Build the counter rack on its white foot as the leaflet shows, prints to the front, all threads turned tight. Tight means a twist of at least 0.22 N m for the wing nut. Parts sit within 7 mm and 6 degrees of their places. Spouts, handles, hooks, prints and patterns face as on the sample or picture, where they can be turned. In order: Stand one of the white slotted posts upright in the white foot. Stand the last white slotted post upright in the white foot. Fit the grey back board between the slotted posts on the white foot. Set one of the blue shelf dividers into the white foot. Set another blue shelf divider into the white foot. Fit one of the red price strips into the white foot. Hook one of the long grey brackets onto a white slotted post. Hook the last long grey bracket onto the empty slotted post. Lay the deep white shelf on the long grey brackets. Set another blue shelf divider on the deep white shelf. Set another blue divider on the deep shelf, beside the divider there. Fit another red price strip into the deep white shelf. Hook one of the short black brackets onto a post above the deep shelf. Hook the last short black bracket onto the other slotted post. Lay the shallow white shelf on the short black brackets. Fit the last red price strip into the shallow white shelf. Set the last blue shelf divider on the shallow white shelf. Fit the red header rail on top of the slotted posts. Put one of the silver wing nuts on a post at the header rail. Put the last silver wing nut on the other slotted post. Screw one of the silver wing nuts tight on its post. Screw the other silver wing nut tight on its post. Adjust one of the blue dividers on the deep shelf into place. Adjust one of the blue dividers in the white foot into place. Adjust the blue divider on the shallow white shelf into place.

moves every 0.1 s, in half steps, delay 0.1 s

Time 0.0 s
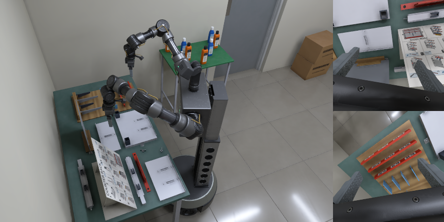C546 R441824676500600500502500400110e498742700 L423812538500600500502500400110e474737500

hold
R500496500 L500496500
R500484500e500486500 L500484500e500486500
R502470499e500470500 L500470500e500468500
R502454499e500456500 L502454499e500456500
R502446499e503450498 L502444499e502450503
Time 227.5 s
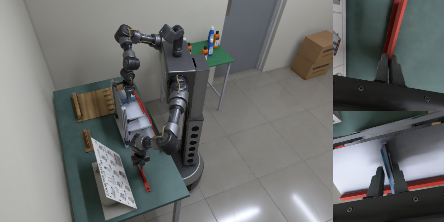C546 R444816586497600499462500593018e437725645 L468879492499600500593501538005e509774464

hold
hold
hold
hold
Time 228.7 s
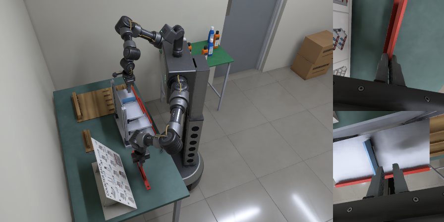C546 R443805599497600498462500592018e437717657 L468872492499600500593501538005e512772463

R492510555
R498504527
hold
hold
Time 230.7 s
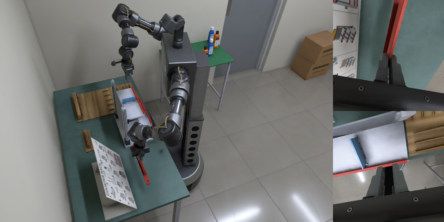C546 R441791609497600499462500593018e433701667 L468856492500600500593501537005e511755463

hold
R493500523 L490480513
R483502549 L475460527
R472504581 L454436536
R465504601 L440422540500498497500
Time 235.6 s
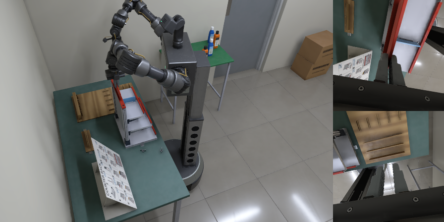C546 R415794683497600499462500593018e443709737 L428781579500600500593500537005e458694526

L500512500
L500512500
L500510500
L503510500
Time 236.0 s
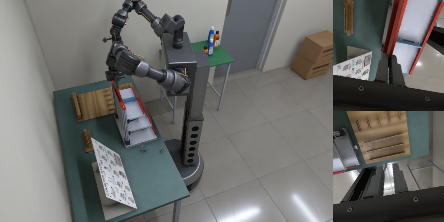C546 R415794683497600499462500593018e443709737 L428783579500600500593500537005e457695526

L503508500
hold
L500504500500500500500
hold
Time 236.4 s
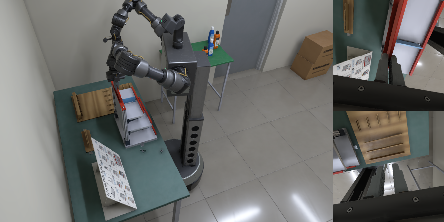C546 R416794683497600499462500593018e443709737 L428784579500600500593500537005e456696526

hold
L500500500
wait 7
L500500500500500500515
hold
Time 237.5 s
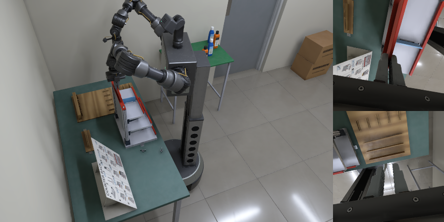C546 R416794683497600499462500593018e443709737 L428784579500600500593500537005e456696526

hold
hold
L500498500
L502490499
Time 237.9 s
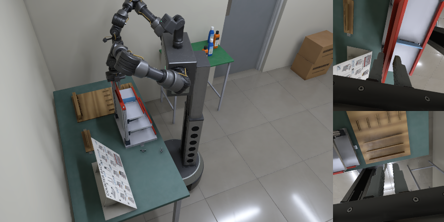C546 R416794683497600499462500593018e443709737 L428784579500600500593500537020e456696526

L502478499
L500462500
L502452496500498500513
L513450467499490496500
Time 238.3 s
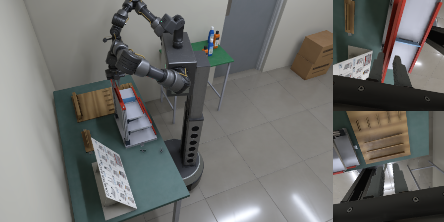C546 R415794683497600499462500593018e443709737 L428779579500600500593500537020e458694526

L527458433500480490500
L537478405499474486500e555482437
L542500391499474483500e557490433
L543518390499476483500e547506430
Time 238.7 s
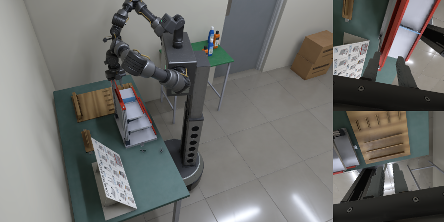C546 R416794683497600499462500593018e443709737 L434772563508600501586493551033e469689514

L541534397498478484500
L540548405496478488500
L538562412494478489500
L538574419495476491500
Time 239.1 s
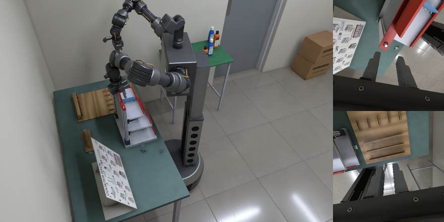C546 R416794683497600499462500593018e443709737 L442779545516599501577487562033e474694503

L536582426495476494500
L535590435495476497500e512556447
L535594445494476499500
L534600456494476502500
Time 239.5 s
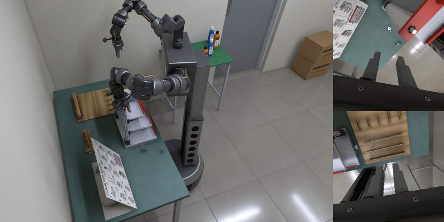C546 R416794683497600499462500593018e444709737 L449796531520598501565486575033e477705491

L534602466494474505500
L534606476495474506500
L535608486495474509500
L533608497497476512500e498588471
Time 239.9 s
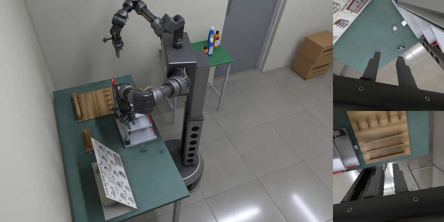C546 R416794683497600499462500593018e444709737 L457820525516599501549491587033e478723481

L535606506497476512500e498600471
L534608514497476512500e491604482
L532608521497476512500e485606494
L527606525499476511500e481600502
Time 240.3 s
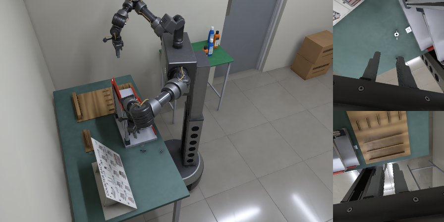C546 R416794683497600499462500593018e443709737 L462839526509600500537496593033e477738477

L525606526499476511500e487600505
L522610526499476508500e490606510
L518610524499476508500
L514610517499476506500
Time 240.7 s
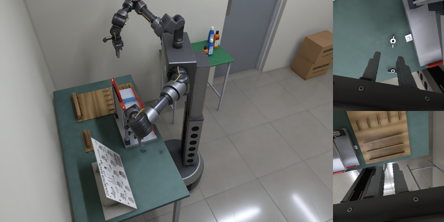C546 R415794683497600499462500593018e443708737 L467861531503600500521499598033e473758478

L509604511499478506500
L505586506500484503500
L502562503501490502500
L498532501
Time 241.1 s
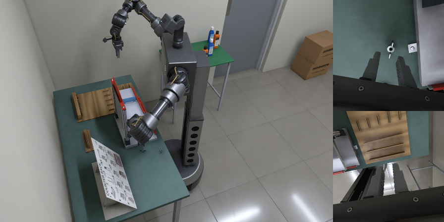C546 R415794683497600499462500593018e443709737 L469880534500600500507500600033e473775482

L500512500
hold
hold
hold
hold
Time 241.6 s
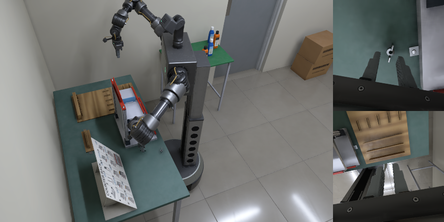C546 R416794683497600499462500593018e443709737 L469883533500600500506500600033e474778482

hold
hold
L500498503
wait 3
L501518502498502501500
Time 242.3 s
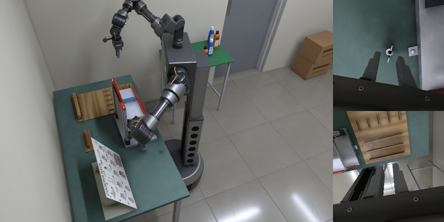C546 R416794683497600499462500593018e443709737 L469882534500600500506500600033e474778482

L501538504498504501500
L501548504
L498542501
L498524501
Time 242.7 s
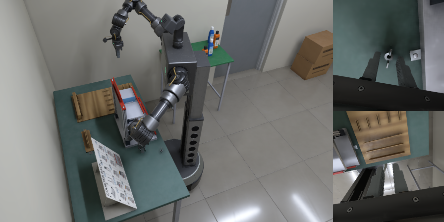C546 R416794683497600499462500593018e443709737 L469891535500600499508501600033e474783484

L500508500
hold
L502500499500500500468
hold
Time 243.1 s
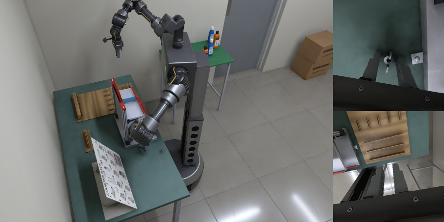C546 R416794683497600499462500593018e443709737 L469892535500600499508501600033e474784485

hold
hold
hold
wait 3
L500486500e494488499
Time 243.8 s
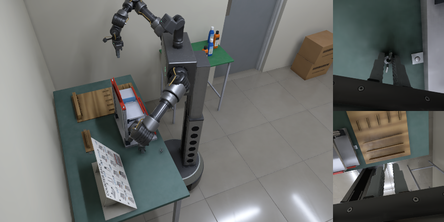C546 R416794683497600499462500593018e443709737 L469892534500600500508501600017e474784484

L500474500e494480495
L500464500e495476494
L500458500e497474492
L496436498500504500500e496458488
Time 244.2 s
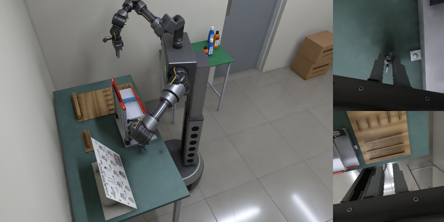C546 R416794683497600499462500593018e443709737 L469887534500600500508500600017e474781484

L492418496502506499500e496442482
L485400491503508500500e503426478
L480390488504508499500e512418473
L475386484506508501500e522414470
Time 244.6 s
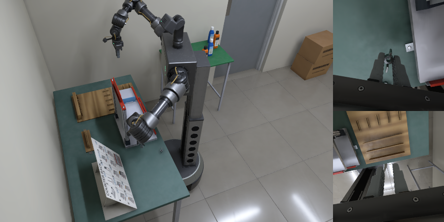C546 R415794683497600499462500593018e443709737 L467872534499600501512499599017e473770480

L467388480506510501500
L458392479507512499500
L453396479508512501500
L446396479510512503500
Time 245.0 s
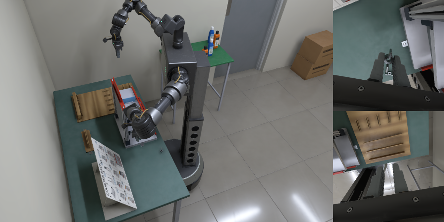C546 R416794683497600499462500593018e444709737 L461850530499600505518495598017e479754475

L444400483510512503500
L437400488511514501500e518444496
R500500500 L433402492511516501500e507446502
L428406498511518504500e493450513
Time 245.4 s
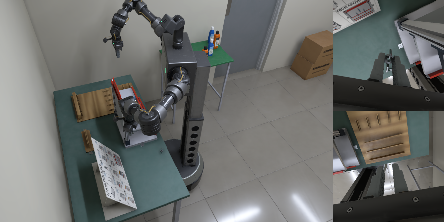C546 R416794683497600499462500593018e443708737 L448827526498599513528488595017e486740472

L423410509511520504500
L420416524509522505500
L420422537506522505500e452442540
L424428552505524506500e445438550
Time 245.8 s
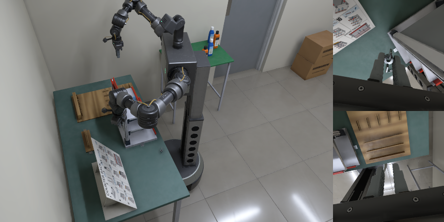C546 R416794683497600499462500593018e443709737 L435811528498598520540483590017e482733475

L427432562502524506500e442440558
L434438574501526507500
L441442584498526507500
L452448591495526506500
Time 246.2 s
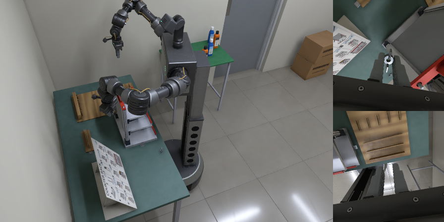C546 R416794683497600499462500593018e443709737 L420798539497597522555483582017e471722486

L459448598494526505500
L470450602491526505500e453440595
L479452603491524505500e463430602
L490452604491524505500e470436605
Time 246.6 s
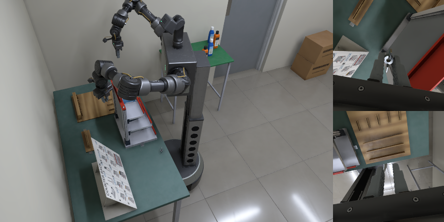C546 R415794683497600499462500593018e443709737 L412787558498598519570488571017e459712504

L496450605490524503500
L503454604490524503500
L504456606490524503500
L510464607488524501500
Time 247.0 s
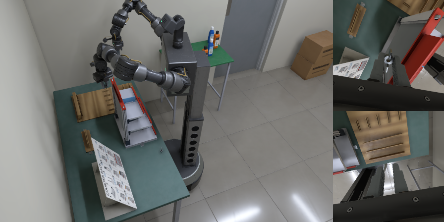C546 R416794683497600499462500593018e443709737 L410778579498599512581495559017e453700525

L515472610488526501500e502454626
L519488612488526501500e506462628
L520510604490522500500
L516544576493516501500
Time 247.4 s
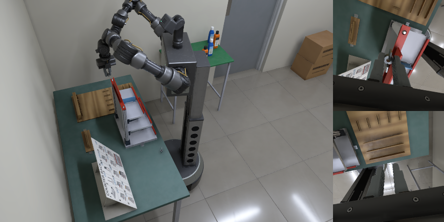C546 R415794683497600499462500593018e443709737 L413773604498600503591500542017e452692554

L509568544497510500500
L503570513
L500556500
L500530497500500500500
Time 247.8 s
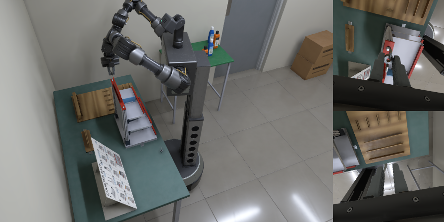C546 R416794683497600499462500593018e443709737 L415783613499600500593501536017e448698560

hold
hold
hold
L500500500
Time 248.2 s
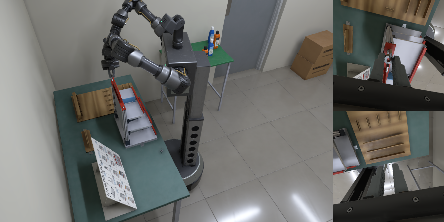C546 R416794683497600499462500593018e443709737 L415787612499600500593501536017e447700560

L498504497
L498508497
L500510500
L501512502501500502500
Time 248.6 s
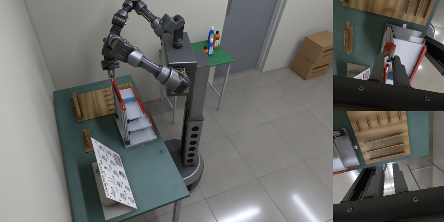C546 R415794683497600499462500593018e443709737 L415788612499600500593501536017e447700560

L501512502
L501512502
L500512500
L499512498
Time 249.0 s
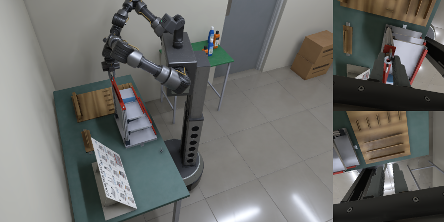C546 R416794683497600499462500593018e443709737 L415790613498600501593501536017e445702559

L499512498
L500512500
L503510500
hold
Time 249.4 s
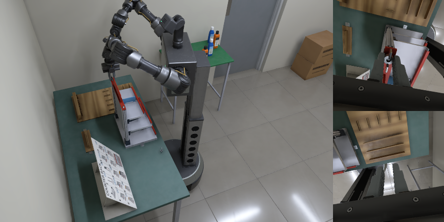C546 R415794683497600499462500593018e443709737 L415793612498600501593501536017e445703559

hold
L500500500
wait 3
L500500500500500500515
hold
hold
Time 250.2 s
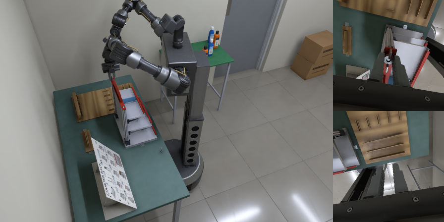C546 R416794683497600499462500593018e443709737 L415793612498600500593501536017e445704559

hold
hold
L502492499
L502482499
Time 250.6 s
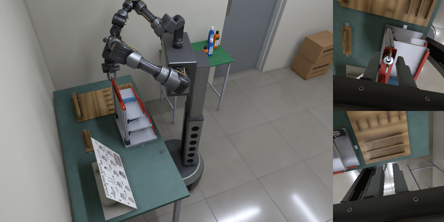C546 R416794683497600499462500593018e443709737 L415793612498600500593501536032e444704559

L500468500
L502458499
L504448489500488500500
L511438471502472499500
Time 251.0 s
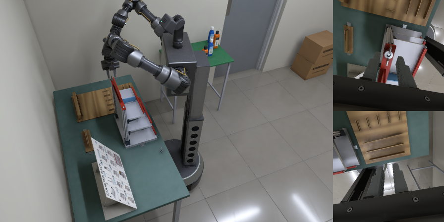C546 R415794683497600499462500593018e443709737 L415786612498600500593501537032e446700559

L515434445503462498500
L522434424506460495500
L527440408508460494500e539466401
L531446397508460494500e551462397
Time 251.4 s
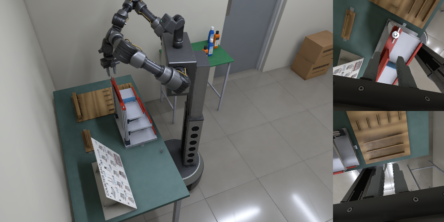C546 R415794683497600499462500593018e443709737 L418773601500600503581498559032e451694549

L534456395507462492500e554474394
L537464395508462491500e552490391
L539474394508464491500
L539484391507464489500e559506393
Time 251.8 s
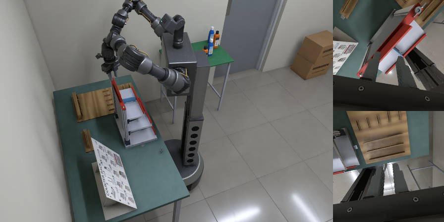C546 R416794683497600499462500593018e443709737 L425765580503599510562491578032e462689527

L542498391507462489500e568506401
L544508394507460489500e567514404
L548522402507460489500e559532403
L548538409506462488500e551546407
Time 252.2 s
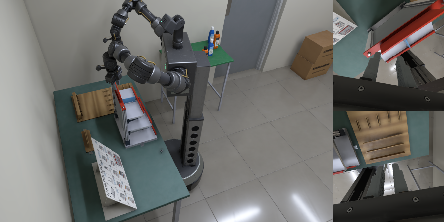C546 R415794683497600499462500593018e443709737 L433765559506598516538483591032e474691506

L548556419506460488500e546558413
L546570429504460489500e542564421
L547584440503462488500e537568430
L546594449501464489500e532570440
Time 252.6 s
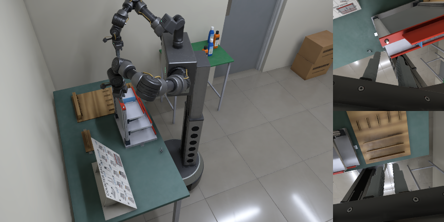C546 R416794683497600499462500593018e443709737 L443777543508597522510477597032e484702488

L546600462501466489500e524576446
L545604467500466490500e522582450
L543608474498468491500e518576461
L542608480497470492500e514568469
